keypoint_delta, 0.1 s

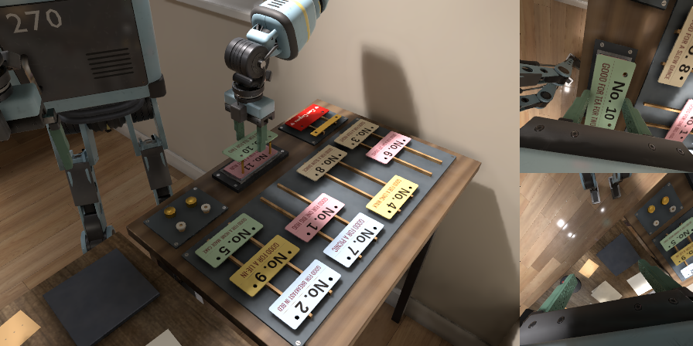R -358 372 460, 0 100 0, 95 0 32, 110. L -31 554 780, 1 100 1, 75 0 -66, 57. Base. Camera 627, -1 64 77, 100 2 0

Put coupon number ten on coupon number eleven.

R500500500 L500501500496500504505500496 B500500500
